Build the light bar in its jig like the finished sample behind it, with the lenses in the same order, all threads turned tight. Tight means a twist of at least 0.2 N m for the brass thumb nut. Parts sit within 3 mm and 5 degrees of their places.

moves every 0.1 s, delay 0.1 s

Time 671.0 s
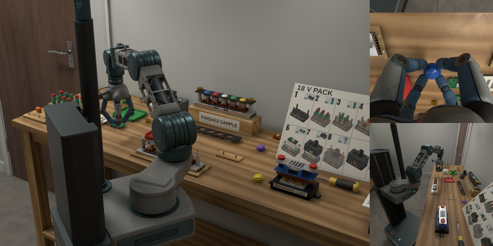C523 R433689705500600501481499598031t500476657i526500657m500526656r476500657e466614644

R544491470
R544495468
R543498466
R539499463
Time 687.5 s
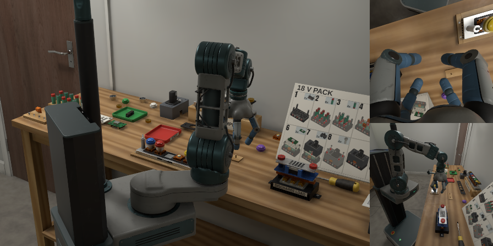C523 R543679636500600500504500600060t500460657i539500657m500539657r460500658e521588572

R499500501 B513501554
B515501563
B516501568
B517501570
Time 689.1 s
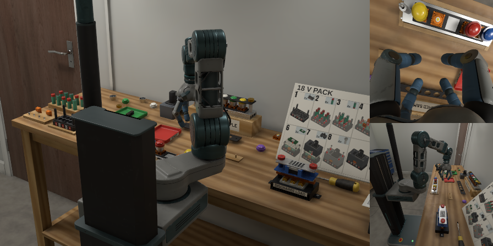C523 R506679675500600500456500590060t500460657i539500657m500539657r460500658e518588608

R516500500500502500500
R527500502500503500500
R536500504500503500500
R545501508500504500500
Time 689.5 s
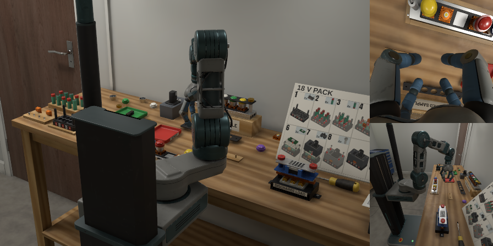C523 R515679676500600500459500591060t500460657i539500657m500539657r460500658e519588608

R551501511500505500500
R553501515500506500500
R552501517500506499500
R551501520501506499500
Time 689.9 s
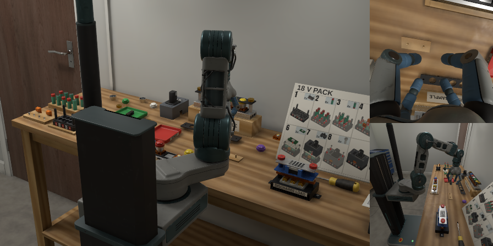C523 R536679681499600499466500594060t500460657i539500657m500539657r460500658e524590613

R550501522501506499500
R550501524500506499500
R549501526500506499500
R548502527501506499500
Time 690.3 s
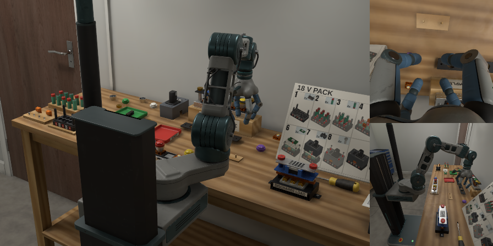C523 R558680690499600499474501597060t500460657i539500657m500539657r460500658e532595624

R548503527501506499500
R548506527501505499500
R547511527501505499500
R546518524501506499500
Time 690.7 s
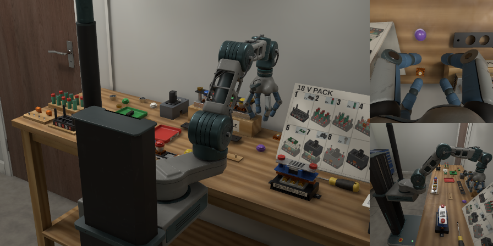C523 R579682701499600499482501598060t500460657i539500657m500539657r460500658e542605638

R542524522501506499500
R531529516500505499500
R520530511500504499500
R510525507501503499500
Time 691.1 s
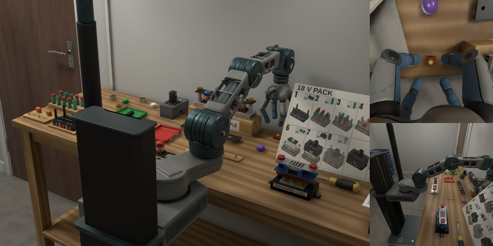C523 R595692708499600499490501599060t500460657i539500657m500539657r460500658e552623650

R504518504501502499500
R500509501
hold
hold
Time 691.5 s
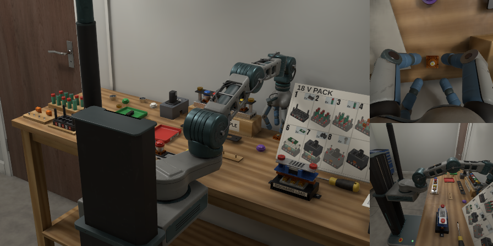C523 R596699710500600499492501600060t500460657i539500657m500539657r460500658e553628652

hold
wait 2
R499504501
R499509502r501500500
R499515502t500503500i495500499m500495499r506500499
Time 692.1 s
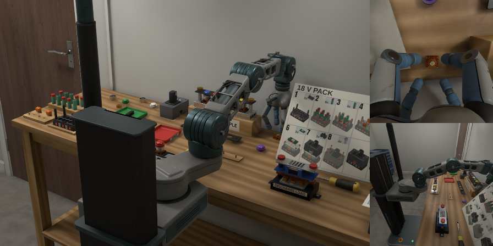C523 R596699710500600500492500600060t500460657i539500657m500539657r460500658e553628652

R499518501i498500500m500498500r503500500
R499518499i495500499m500496499r505500499
R500515499t500499500i501500500m500501500r499500500
R500511500t500500501i501500500
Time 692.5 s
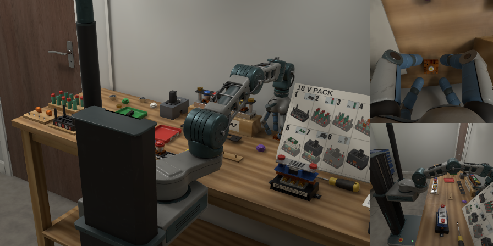C523 R596707710500600500492500600054t500463657i536500657m500536657r464500657e554630653

R500507501m500501501
R500504500t500501500
hold
hold
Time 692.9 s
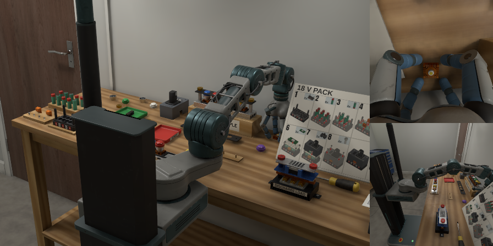C523 R596709710500600500492500600056t500463658i537500657m500538657r463500657e554631653

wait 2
Rt500505500i496500500m500495500r504500500
hold
Rt500505500r504500500
Rt500505500i496500500m500495500r504500500
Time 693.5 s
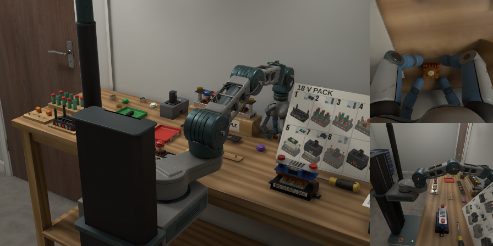C523 R596709710500600500492500600050t500466657i535500657m500535657r465500657e554631653

Rt500505500i496500500m500495500r504500500
Rt500505500m500495500r504500500
Rt500501500i496500500m500499500r504500500
Rt500500499i499500500m500500499r499500500
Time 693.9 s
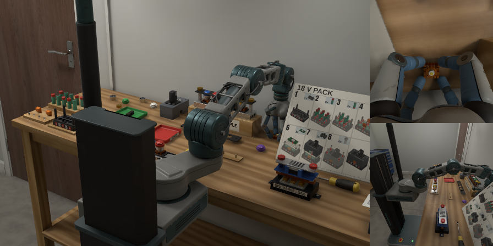C523 R596709710500600500492500600043t500470657i531500657m500532657r469500658e554631653

R500502500t500504499i496500499m500494498r504500499
Rt500505498i496500498m500493498r505500498
hold
Rr505500498
Rt500504499
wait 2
R500494499
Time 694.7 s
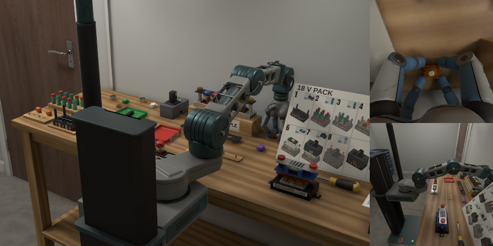C523 R596709710500600500492500600041t500471657i530500657m500531657r469500657e554631653

R499486499
R496476496
R490469491e495477487
R480468483500499500500
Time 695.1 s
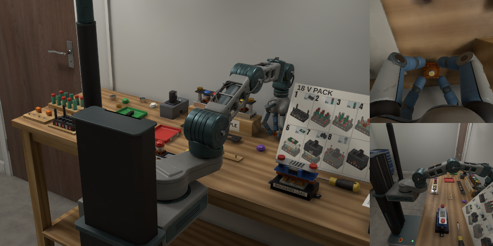C523 R595704710500600500492500600041t500471657i530500657m500531658r469500657e553627652

R471471476
R462477473500498501500
R458484472
R456491472499499501500
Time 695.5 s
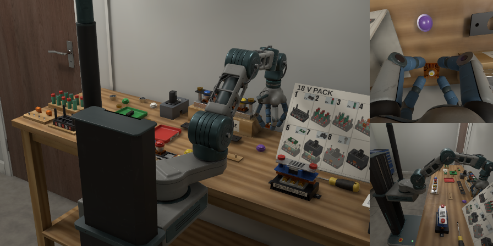C523 R584692701501600501491500600041t500471657i530500657m500531658r469500657e546610641

R455495474499499501500
R453497476499498501500
R452499477
R452500478500499501500
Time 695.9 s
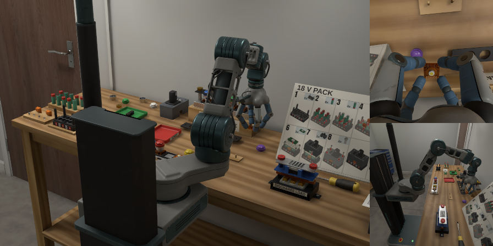C523 R562689688500600500488500599041t500471657i530500657m500531658r469500657e534596625

R451500479500498500500
R451500480
R450500482499499501500
R451500483499498501500
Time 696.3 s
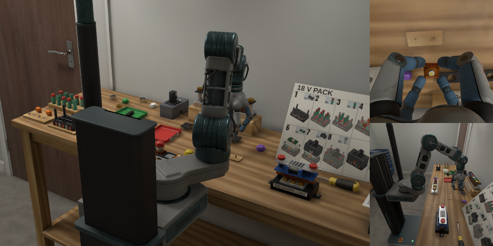C523 R541689679501600501486499599041t500471657i530500657m500531658r469500657e525591615

R451499482499498501500
R450499483
R450500483499499501500
R451501483499498501500
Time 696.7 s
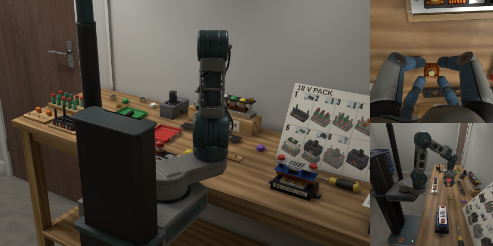C523 R523689673501600500485500599041t500471657i530500657m500531658r469500657e520589609

R451501482
R451501482500499501500
R452502482500498501500
R458504483
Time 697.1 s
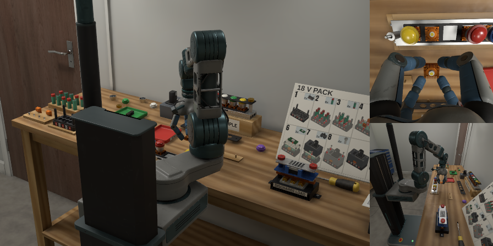C523 R501690665500600500483500598041t500471657i530500657m500531658r469500657e517588604

R466505485499499500500
R477506490e499499507
R486507494
R494505496
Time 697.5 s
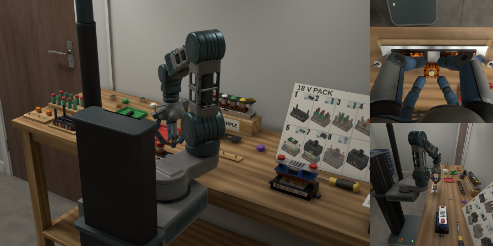C523 R486692659501600500481500598041t500471657i530500657m500531658r469500657e515588605

R498502499500499501500
hold
R501499500
R500502500
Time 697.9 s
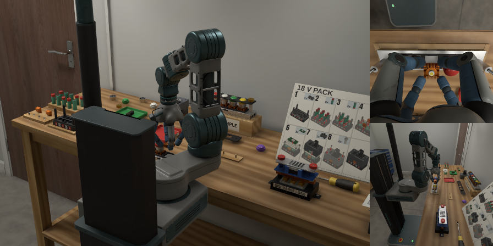C523 R485693658500600500480500598041t500471657i530500657m500531658r469500657e515588606

R500516500
R502529500
R502523500
R501510500e500503505
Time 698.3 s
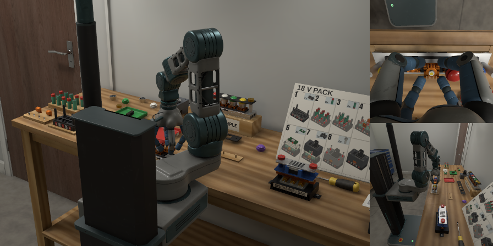C523 R485701658500600499480501598041t500471657i530500657m500531658r469500657e512588611

hold
hold
hold
hold
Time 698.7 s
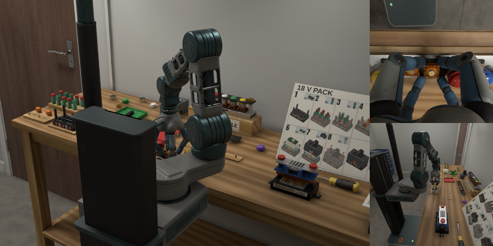C523 R485702658500600500480500598041t500471657i530500657m500531658r469500657e513589611

hold
hold
hold
R499500500
R498501500
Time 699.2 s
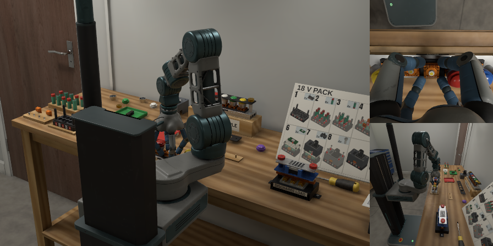C523 R485702658500600500480500598041t500471657i530500657m500531658r469500657e513589611

R498502500
R499502500
R500502500
Rt500503499i497500499m500495498
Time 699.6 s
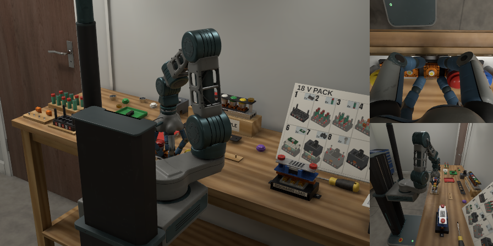C523 R485702658500600500480500598041t500470657i530500657m500531657r469500657e512589612

R500500500t500501500i499500500m500498500r501500500
Rt500499500i501500500m500501500r499500500
Rt500497500i503500500m500503500r497500500
Rt500496500i504500500m500504500r496500500
hold
Ri501500500m500503500
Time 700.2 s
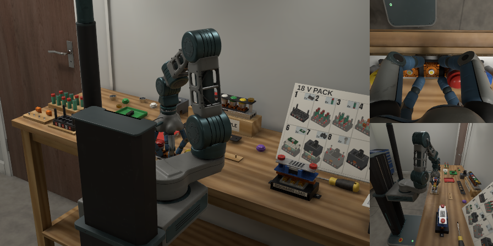C523 R485702658500600500480500598048t500467658i534500657m500534658r465500657e512589612

Rt500498500
Rm500502500
Ri499500500m500501500
hold
Rt500501500
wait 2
R500493500
R500484500
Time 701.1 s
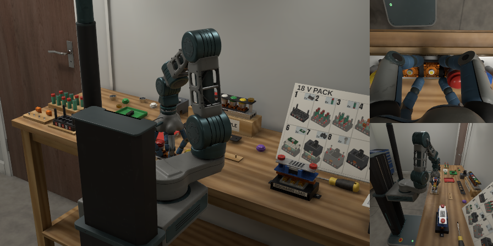C523 R485702658500600500480500598051t500466658i533500657m500536657r465500657e512589612

R500474500t500499500i501500500m500499500r501500500
R502467501t500494500i506500500m500504500r496500500
R512463504
R524463507
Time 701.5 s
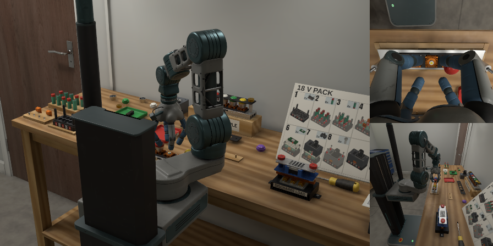C523 R485690659500600500480500598055t500463658i536500657m500537658r464500657e516588606

R537472511
R546484514r499500500
R551493516r499500500
R550497516500499499500
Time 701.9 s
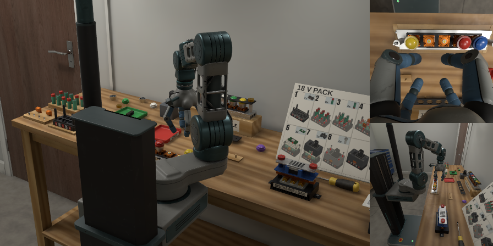C523 R502680664499600500480500598060t500460658i539500657m500540658r461500657e520588599

R544499513
R537499511
R527499509
R518500506
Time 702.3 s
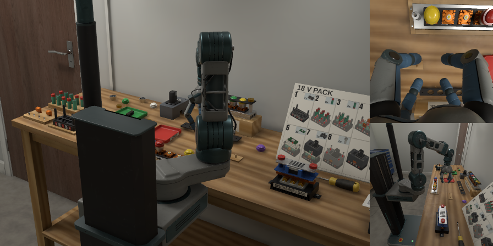C523 R520679669500600500479500598061t500460658i539500657m500540658r460500657e522588601

R509500503
hold
hold
hold
